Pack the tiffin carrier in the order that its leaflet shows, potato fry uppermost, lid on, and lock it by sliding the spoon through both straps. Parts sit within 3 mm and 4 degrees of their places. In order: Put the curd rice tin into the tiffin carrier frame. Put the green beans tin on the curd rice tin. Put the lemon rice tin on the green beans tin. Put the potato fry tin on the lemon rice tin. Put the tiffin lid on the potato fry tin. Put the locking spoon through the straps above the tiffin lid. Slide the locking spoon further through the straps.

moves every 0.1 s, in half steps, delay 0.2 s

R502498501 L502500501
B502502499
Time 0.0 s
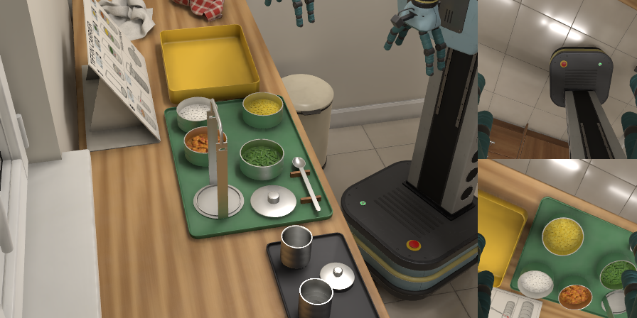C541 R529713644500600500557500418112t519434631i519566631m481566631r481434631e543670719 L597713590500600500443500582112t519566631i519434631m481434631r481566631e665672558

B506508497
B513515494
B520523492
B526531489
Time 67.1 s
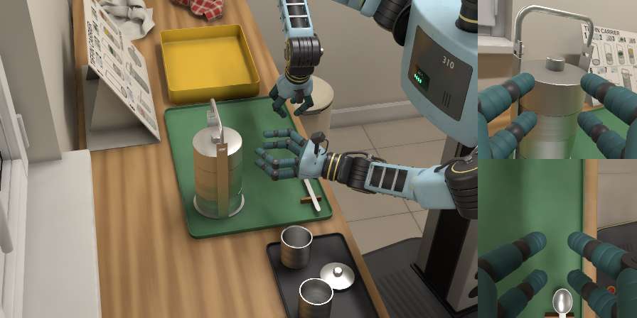C541 R528756596492593535598500521016t519484631i519516631m481516631r481483632e532686653 L510740537407493536537486592036t519526631i519474631m481474631r481526631e598701465

R534534387 L501526480507520522500
R533532398 L502518488504514513500
R524524423
R518518448
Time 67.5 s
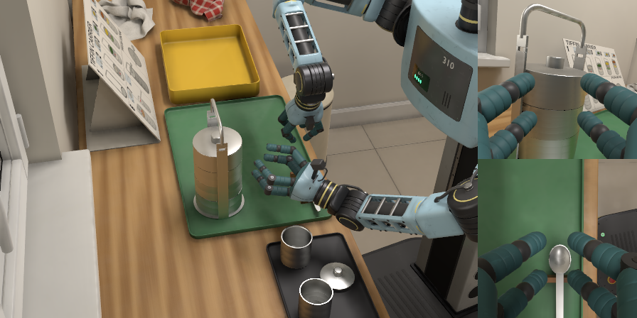C541 R533761578493593536598500521016t519484631i519516631m481516631r481483632e527686633 L510745533415478548551488585036t519526631i519474631m481474631r481526631e602712464

R509510473
R506504489
hold
hold
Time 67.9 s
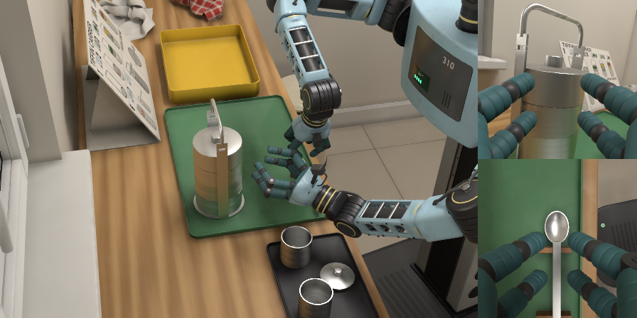C541 R536765569492593536598500521016t519484631i519516631m481516631r481483632e527689621 L510746532417476550553488584036t519526631i519474631m481474631r481526631e601713464

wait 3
R498498504 L501498503
hold
hold
L503500504
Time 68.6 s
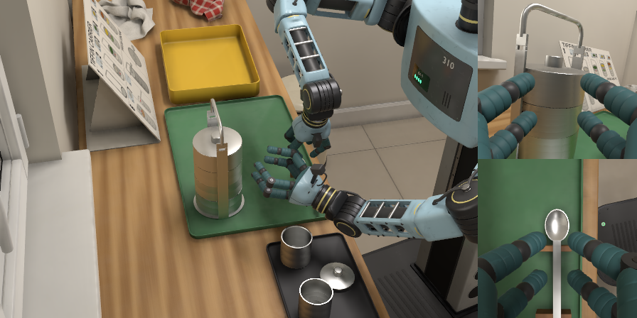C541 R536764569492593535598500521016t519484631i519516631m481516631r481483632e526689621 L510746532417476550553488584036t519526631i519474631m481474631r481526631e601713464

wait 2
L502498501
R502506501
R501518503
R502538505500502500500
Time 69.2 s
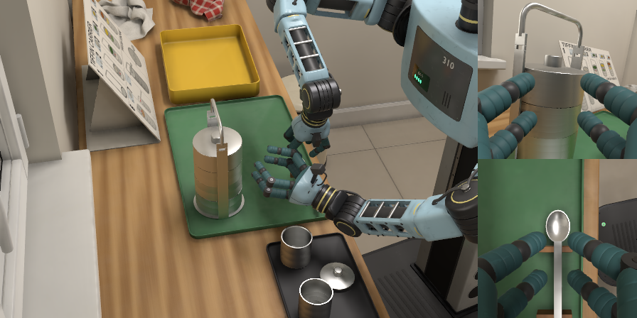C541 R535765569492593535598500521016t519484631i519516631m481516631r481483632e526689621 L510746533417476550553488584036t519526631i519474631m481474631r481526631e601713464

R500558509
R501566507
R501560507
R503546504
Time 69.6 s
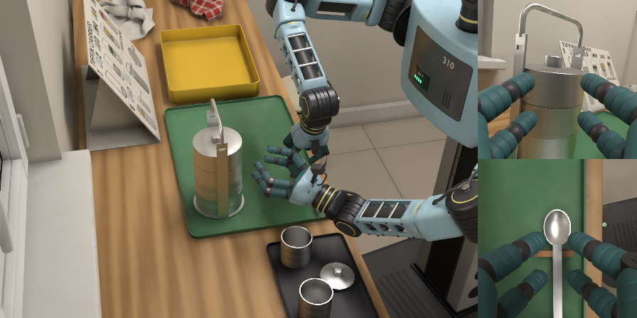C541 R535771570493593535598500520016t519484631i519516631m481516631r481483632e526691620 L510746532417476550553488584036t519526631i519474631m481474631r481526631e601713464

R503536504
R502524501
R502514501
hold
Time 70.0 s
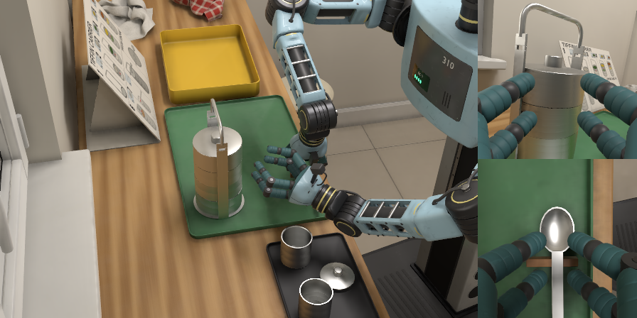C541 R535780570493593535598500520016t519484631i519516631m481516631r481483632e525697619 L510746532417476550553488584036t519526631i519474631m481474631r481526631e601713464

hold
Rt500506500i500494500m500494500r500506500
hold
Rt500506500i500494500r500506500
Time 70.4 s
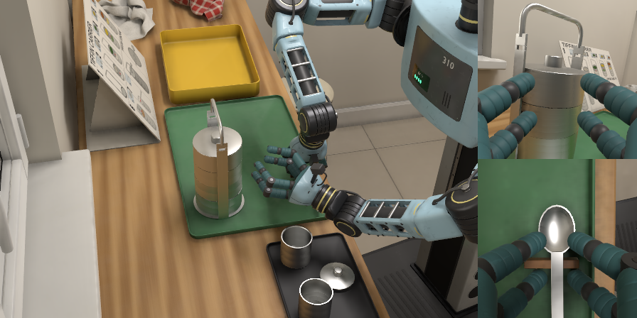C541 R535781570493593535598500520014t519485631i519515631m481516631r481484632e525697619 L510746532417476550553488584036t519526631i519474631m481474631r481526631e601713464

Rt500506500i500494500m500494500r500506500
Rt500506500i500494500m500499500r500501500
Rt500502500i500498500m500497499r500504499
R501500503498502499500t500502498i500495497m500492496r500509496
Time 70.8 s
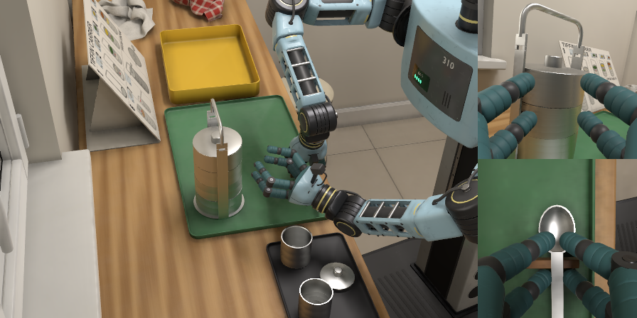C541 R535781570493593535598500520001t519492631i519509631m481512632r481488632e525697619 L510746532417476550553488584036t519526631i519474631m481474631r481526631e601713464

R501500503496502498500t500505496i500490494m500487494r500514493
R501498503492500498500t500506496m500487494r500514493
R501498503489500499500t500501499i500498498m500494497r500507497
R501496503489500499500i500498499m500494498
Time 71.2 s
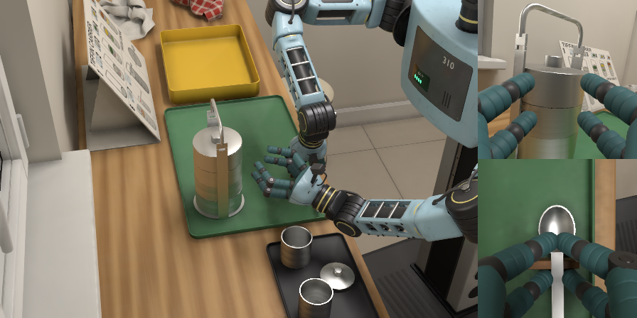C541 R535781570494594534598500519000t519494630i519506630m481511631r481489632e525697619 L510746532417476550553488584036t519526631i519474631m481474631r481526631e601713464

R501494503489500499500i500498499
R502480501492500498500t500503499i500495498m500491497r500509497
R502456501t500506498i500491496m500486494r500513494
R502442501
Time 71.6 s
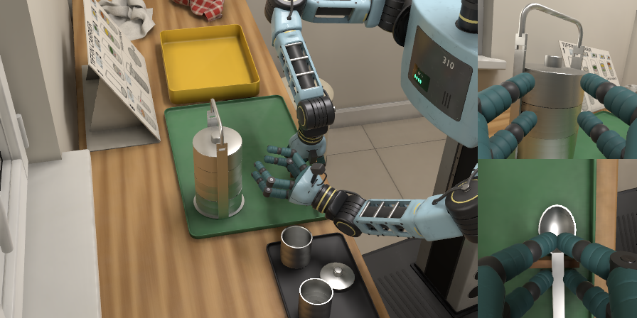C541 R535780570494596528598500519000t519493630i519506630m481512632r481489631e525696624 L510746533417476550553488584036t519526631i519474631m481474631r481526631e601713464

R501444503e504470509
R502460501
R502478501
R502490501
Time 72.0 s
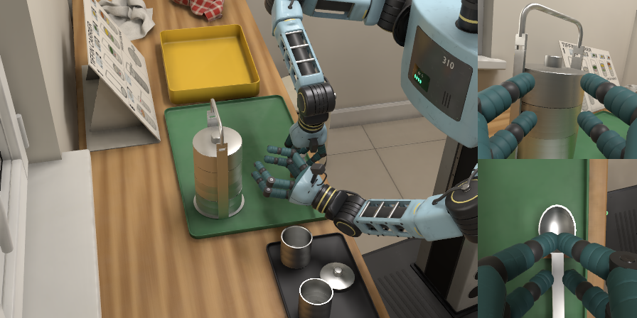C541 R535772570495596527598500519000t519494630i519506630m481512631r481489631e525693626 L510746533417476550553488584036t519526631i519474631m481474631r481526631e601713464

hold
hold
hold
R494494508
R482484518
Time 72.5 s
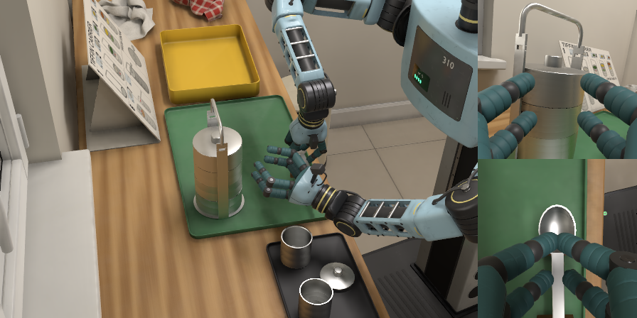C541 R535770570495596527598500519000t519494630i519506630m481512631r481489631e526691627 L510746533417476550553488584036t519526631i519474631m481474631r481526631e601713464

R461468536
R443454554
R426444570
R417436578
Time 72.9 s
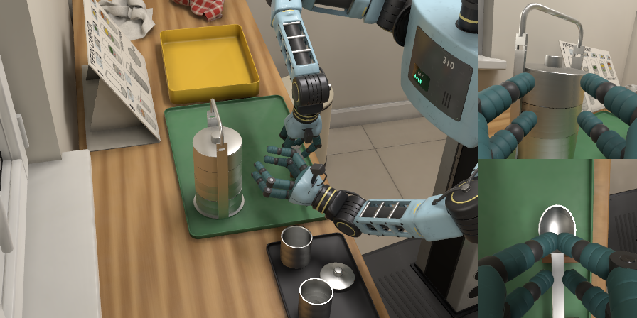C541 R529766575495596527598500519000t519494630i519506630m481512631r481489631e526689633 L510746532417476550553488584036t519526631i519474631m481474631r481526631e601713464

R411432580
R410430582
R410430582
R410430582e524486553
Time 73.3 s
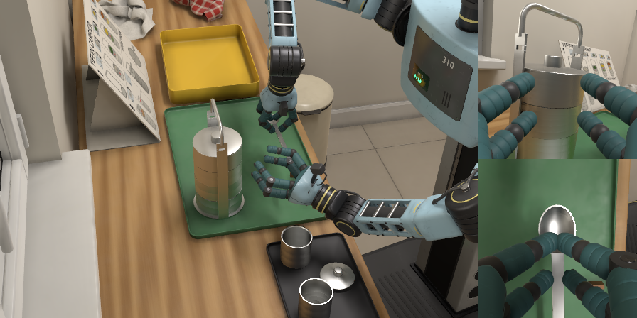C541 R514755588495596526598500519000t519494630i519506630m481512631r481489631e530687648 L510746533417476550553488584036t519526631i519474631m481474631r481526631e601713464

R408430581502502501500e522486541
R408430578e518486530
R400434567
R393438550
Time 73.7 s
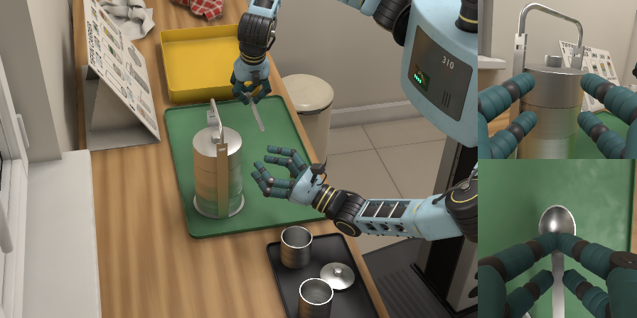C541 R501745601496596526598499519000t519494630i519506630m481512631r481489631e533685655 L510746533417476550553488584036t519526631i519474631m481474631r481526631e601713464

R386450524
R392462500
R420476476
R451484463
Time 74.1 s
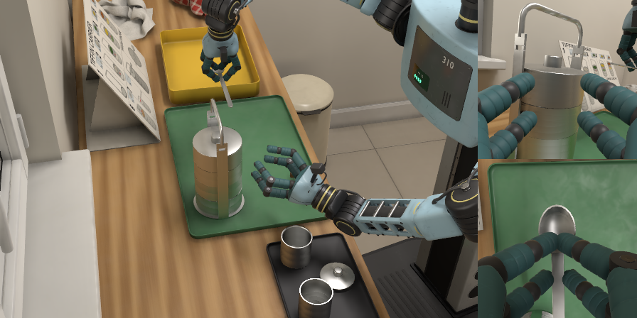C541 R482735608497596526598499518000t519494630i519506630m481512631r481489631e533683655 L510746533417476550553488584036t519526631i519474631m481474631r481526631e601713464

R481490459
R497496462
R504498475
hold
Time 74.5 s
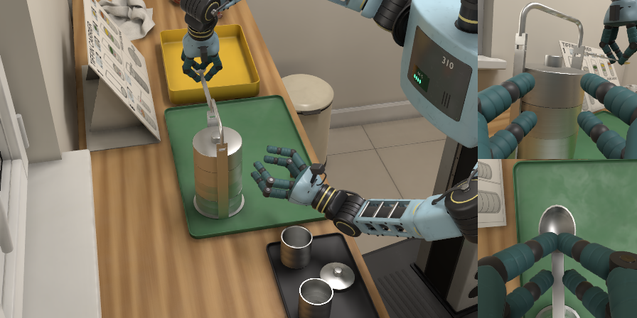C541 R473732603496596527598499518000t519494630i519506630m481512631r481489631e530683644 L510746533417476550553488584036t519526631i519474631m481474631r481526631e601713464

hold
hold
R503498499
hold
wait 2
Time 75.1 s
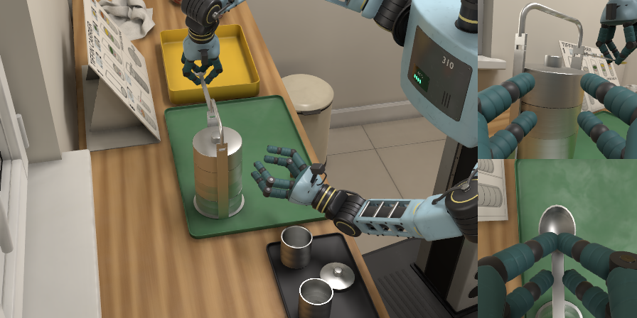C541 R473732601495596527598500518000t519494630i519506630m481512631r481489631e529683641 L510746533417476550553488584036t519526631i519474631m481474631r481526631e601713464

R505498498
hold
hold
hold
R502498496502500501500
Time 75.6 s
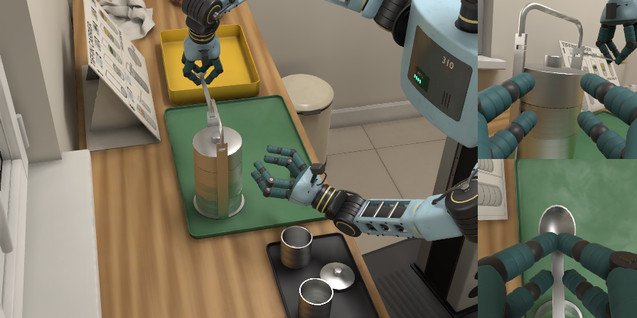C541 R474732600495596527598500518000t519494630i519506630m481512631r481489631e529682641 L510746533417476550553488584036t519526631i519474631m481474631r481526631e601713464

R503500495504500502500
R504500493505500503500
R504500493
R503500495504500502500
hold
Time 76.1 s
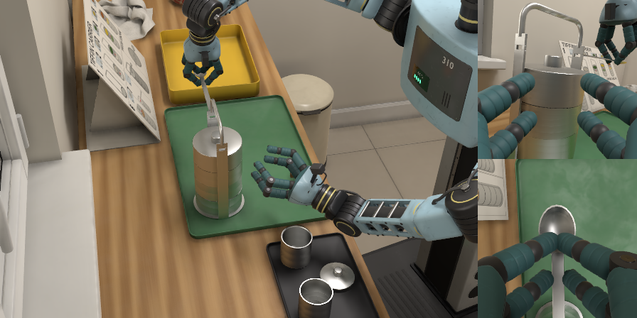C541 R474733599494595529598500518000t519494630i519506630m481512631r481489631e529682640 L510746533417476550553488584036t519526631i519474631m481474631r481526631e601713464

hold
hold
R504498497
R504498493
R506498489
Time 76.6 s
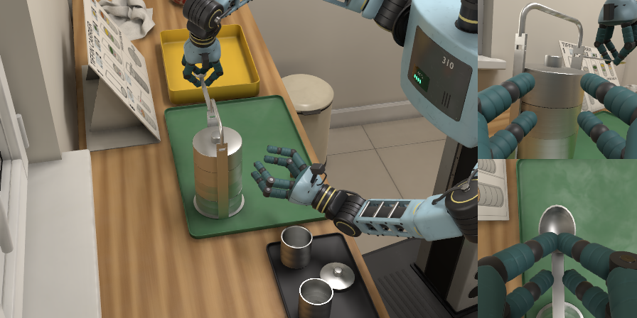C541 R474733599494595530598501518000t519494630i519506630m481512631r481489631e529682639 L510746533417476550553488584036t519526631i519474631m481474631r481526631e601713464

R506498489
R505498491
hold
hold
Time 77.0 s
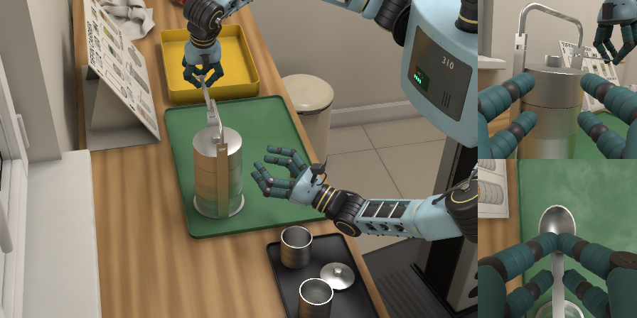C541 R474733597494595530598501518000t519494630i519506630m481512631r481489631e529682638 L510746533417476550553488584036t519526631i519474631m481474631r481526631e601713464

hold
R506498489
R508498475
R511498452
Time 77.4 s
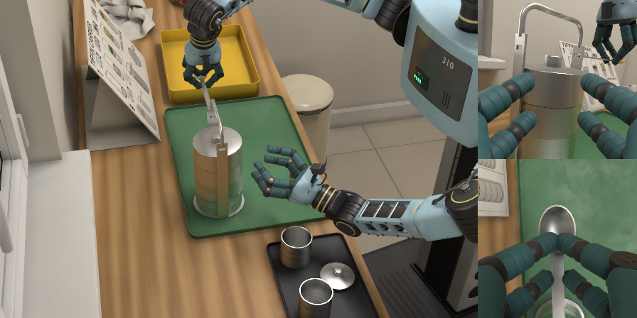C541 R474733596494595530598501518000t519494630i519506630m481512631r481489631e529682638 L510746533417476550553488584036t519526631i519474631m481474631r481526631e601713464

R514498438
R516498425
R517498423500500500500
R517498423
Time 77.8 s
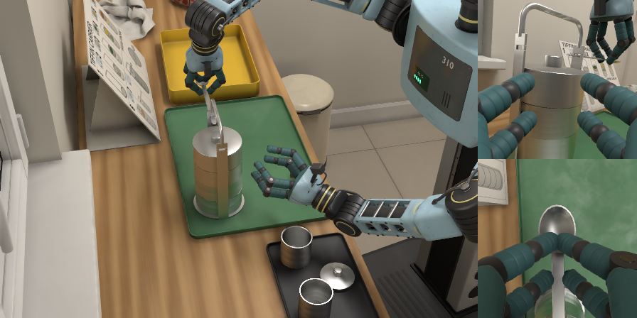C541 R476733589494595530598500518000t519494630i519506630m481512631r481489631e528682633 L510746533417476550553488584036t519526631i519474631m481474631r481526631e601713464

R517500428
R514498438
R513498453
R509498473
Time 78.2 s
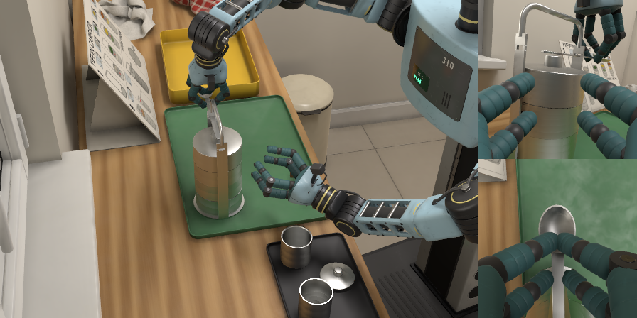C541 R478733576494595531598500518000t519494630i519506630m481512631r481489631e528683621 L510746533417476550553488584036t519526631i519474631m481474631r481526631e601713464

R506500489
hold
hold
hold
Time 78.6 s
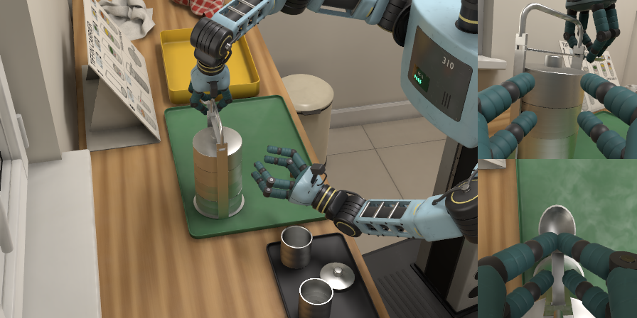C541 R479733571494595530598500518000t519494630i519506630m481512631r481489631e529683615 L510746533417476550553488584036t519526631i519474631m481474631r481526631e601713464

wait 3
R503498504
hold
Rt500501500i500498500m500493498r500506498
Rt500502499i500496498m500491497r500508497
